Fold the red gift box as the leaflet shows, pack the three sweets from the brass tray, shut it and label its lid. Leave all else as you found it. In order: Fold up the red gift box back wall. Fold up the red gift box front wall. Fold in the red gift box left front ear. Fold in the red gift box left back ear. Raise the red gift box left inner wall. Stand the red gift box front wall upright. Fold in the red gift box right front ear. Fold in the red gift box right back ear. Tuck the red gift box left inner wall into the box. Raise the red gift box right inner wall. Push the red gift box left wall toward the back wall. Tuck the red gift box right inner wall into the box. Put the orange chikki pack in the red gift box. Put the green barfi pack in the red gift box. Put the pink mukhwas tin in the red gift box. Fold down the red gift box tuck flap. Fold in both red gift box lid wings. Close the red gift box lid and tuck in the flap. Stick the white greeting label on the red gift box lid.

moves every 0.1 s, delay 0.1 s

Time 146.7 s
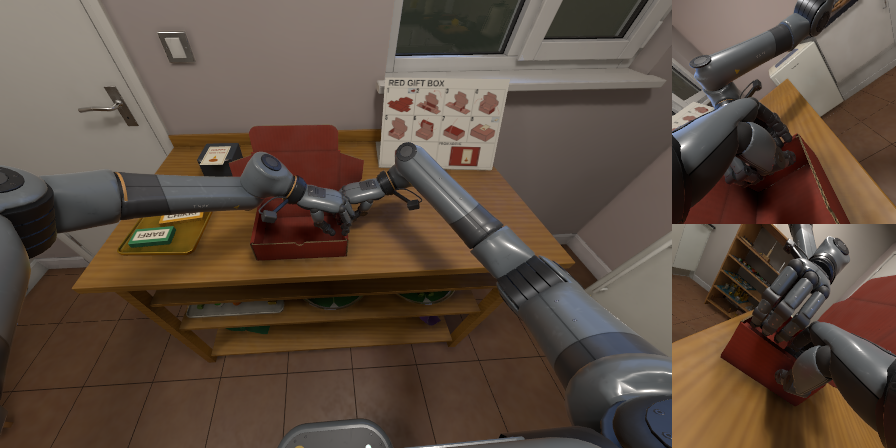C547 R508624372463593496408463490004t517540621i525560624m506561624r486561620e581590298 L503616354527596499404527496013t517468624i525438625m506438624r486438621e408547299 E496547

Rt502507498i500490496m500499500 Lm500499501
Rt502505499i500492497m499500500
Rt501504499i500493497m500501500r499500500
Rt501503499i500494498m500501500
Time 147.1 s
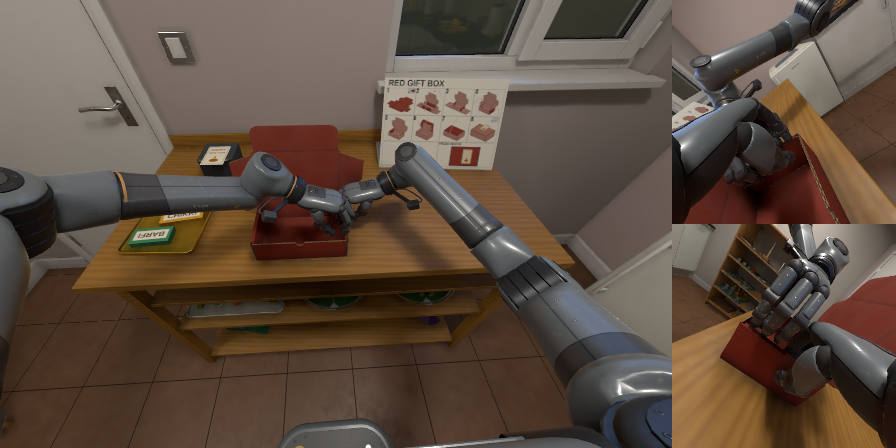C547 R508624372463593496408463490006t518538622i525560624m506562624r486562620e581590298 L503616354527596499404527496013t517468623i525438625m506438625r486438621e408547299 E496547

Rt501502499i500495498
Rt501501500m500499500
Rt500501500i500496499 L499505500
L499507500
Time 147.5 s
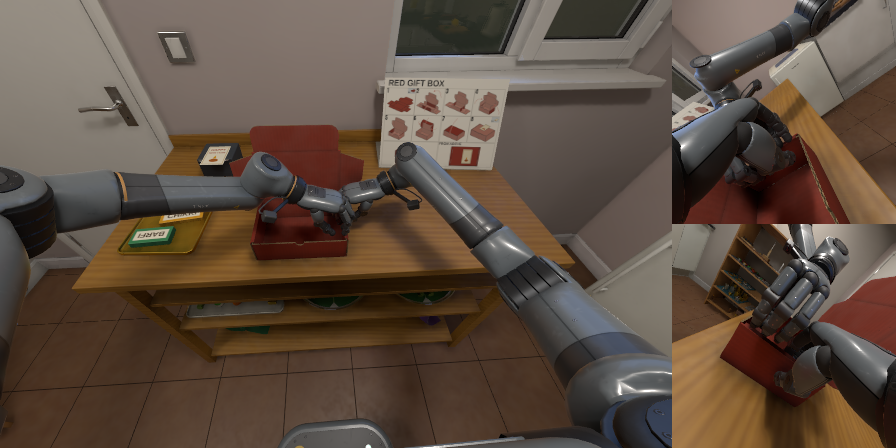C547 R508624372463593496408463490008t518537622i525561624m506562624r486562620e581590298 L503616354527596499404527496013t517468623i525438625m506438625r486438621e408547299 E496547

L499510500
L498513500
L498517500
L498519499m500499500
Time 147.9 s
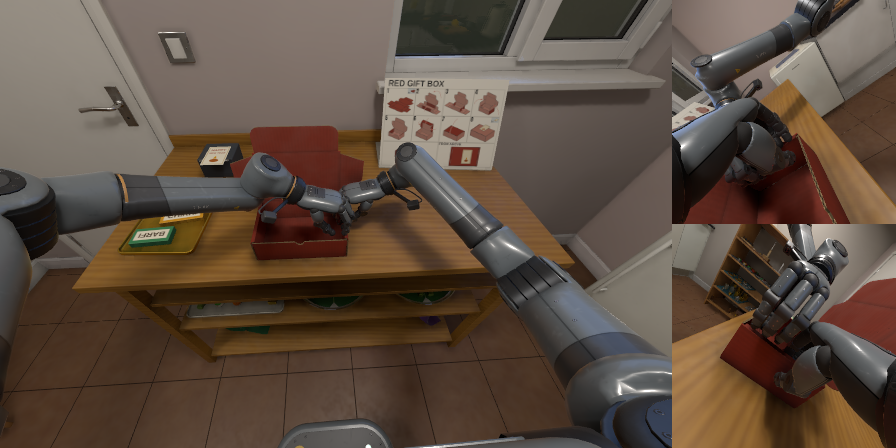C547 R508624372463593497408463490008t517536622i525561625m506561624r486562620e581590298 L503616355528596499404528495014t517468623i525437625m506438625r486438621e408549299 E496547

L498521499
L498521500i500501500m500499500
hold
Li500502500
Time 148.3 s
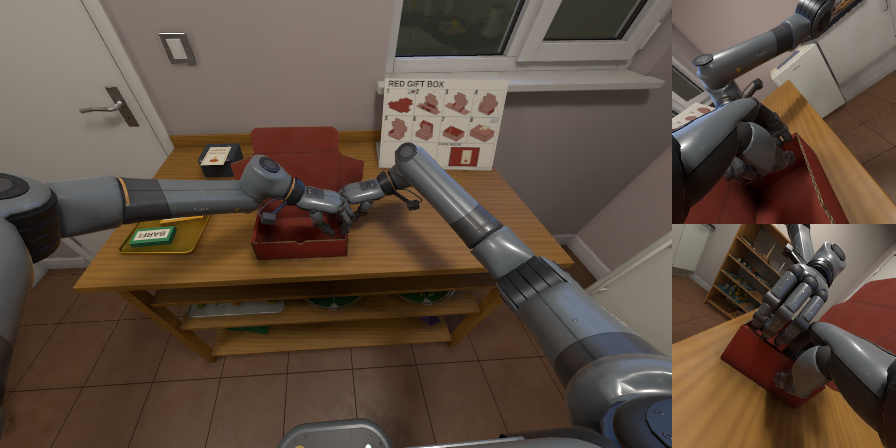C547 R508624372463593497408463490008t516536623i525560624m506561624r486562620e581590299 L502617355529596499405529495015t517468623i525436624m506437625r486438621e407550300 E496547

Li500503500
Ri500497499
Rt500501500i500499500 Li500504500
Rt500499500i500501500m500501500r500501500
Rt500499500i500501500m500502500r500502500 Lm500501500
Rt500498500i500502500m500503500r500503500 Li500504500
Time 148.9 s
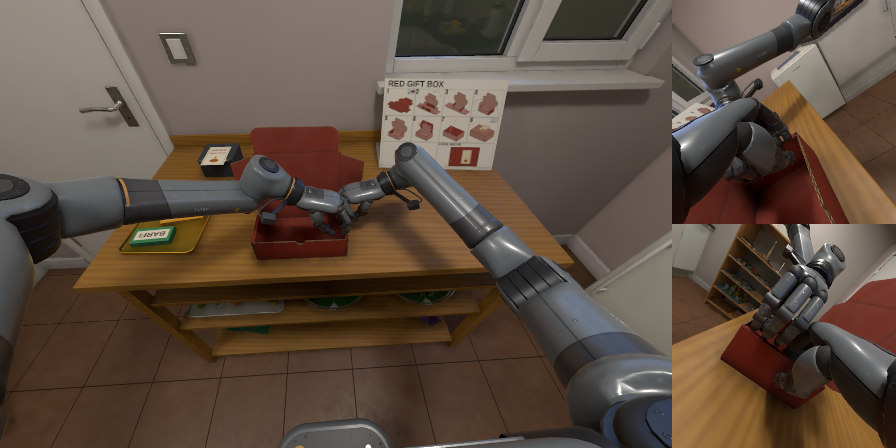C547 R508624372463593497408463490010t516535623i525561625m506562624r486562620e581590299 L502617355530596499405530495014t517468623i525437624m506437624r486438621e407550300 E496547

Rt500497500i500503500m500503500r500503500
Ri500504500 Li500504500
hold
Ri500501500 Li500504501
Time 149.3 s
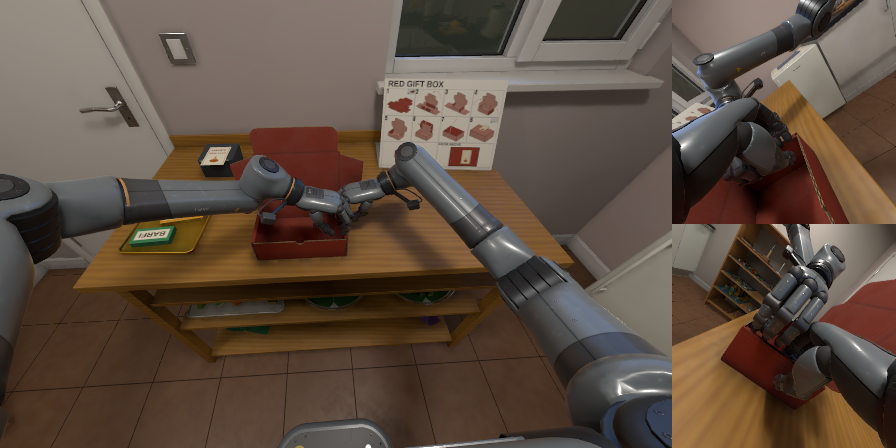C547 R508624372463593496408463490016t516532623i525565625m506565624r486566620e581590299 L502617355530596499405530495014t517468623i525437624m506438624r486438621e407550300 E496547

hold
Rr500499500 Li500504500
hold
hold
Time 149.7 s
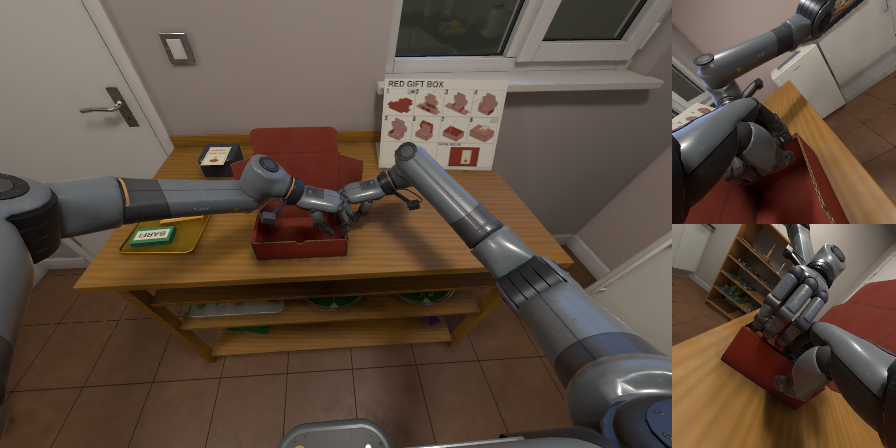C547 R508624372463593496408463490017t516532623i525565625m506565624r486565620e581590299 L502616355530596499405530495013t517468623i525438625m506438625r486438621e407550300 E496547

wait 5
R501503504
R501504506
Rt501499500
Rt501497500i500501500r500501500
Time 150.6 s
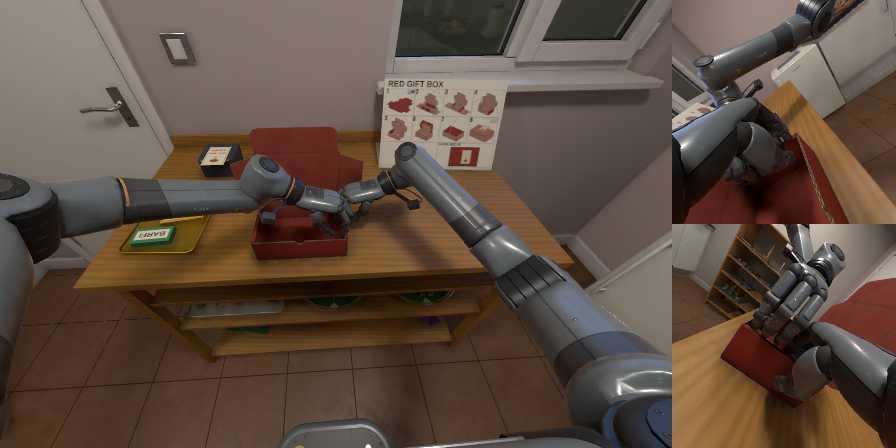C547 R508624373463593497408463490017t516532623i525565625m506565624r486565620e581590300 L502616355530596499405530495013t517468623i525438625m506438625r486438621e407550300 E496547

Rm500501500
Rt500497501
R500503503 L498520499
L499513500i500503499
L499505500t500503500i500501499m500497500r500498500
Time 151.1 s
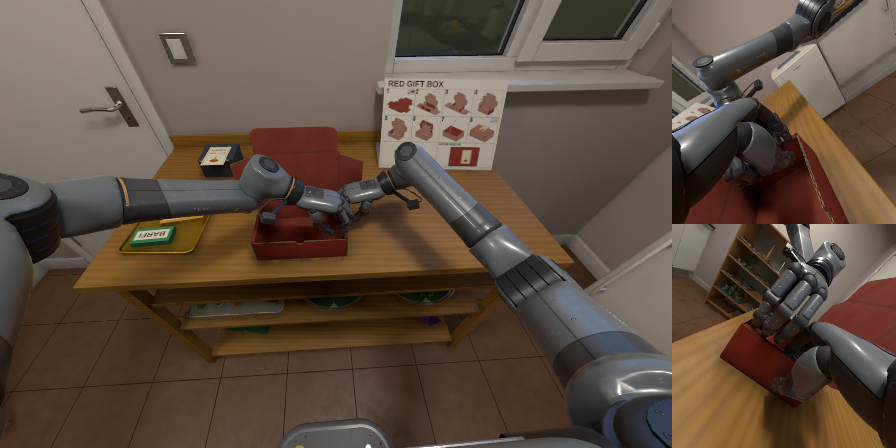C547 R508624373463593496408463490022t516528624i525566625m506566624r486566620e580590299 L502616355529596499404529495014t517468623i525438625m506438625r486438621e407549300 E496547

L494496499501499504500t500508500i501495499m500492500r499492500
L486487499501496503500t500513500i501488499m500487500r499487500
R499499499500501496500 L475477499501493503500t500517500i502481500m500484500r499485500
R497499498501502491500 L464475497501491504500t500516500i502482500m500484500r499485500
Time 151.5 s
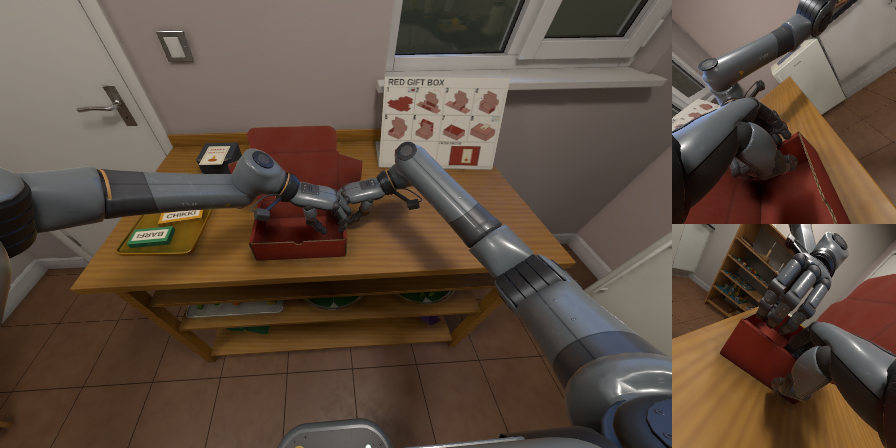C547 R508625372465594496407465491022t516528624i525566625m506566624r486566620e580590298 L496611354525597501404525490038t517481624i526426624m506425625r485425621e402542295 E496547

R496499499501502488500 L459477497500488503500
R496501500501502486500 L457482497500486502500i500495500m500495500
R496502500501502485500 L458489497500485501500r500498500
R496501499501502485500 L460495497500484501500e480486471
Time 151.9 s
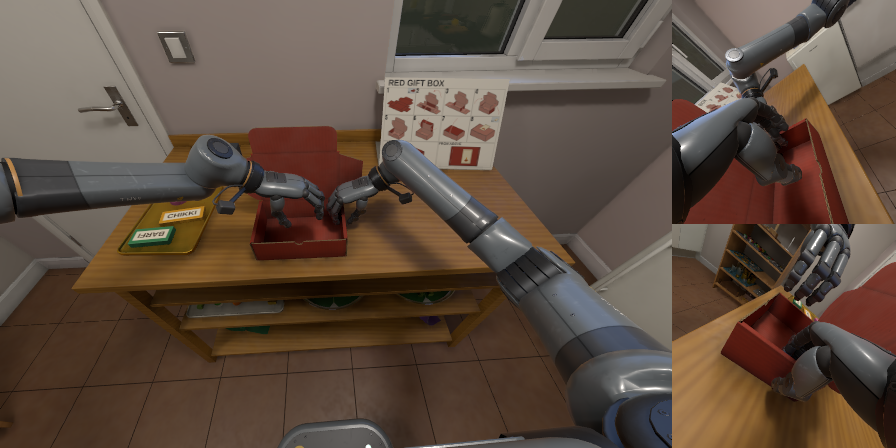C547 R507625373485599498401485494022t516528624i525566625m506566624r486566620e580586301 L477603353521598507407522470059t516491624i527415624m506415625r484415621e391534282 E496547

R497501499501501487500 L462498497500484501500
R498501499501501490500t501504500i500497500m500498501r500498500 L463500496500484500500
Rt501506500i500495500m500496501r500496500 L463501496499484500500
R499500500500500498500t500506500i500495500m500495500 L463501497499484500500
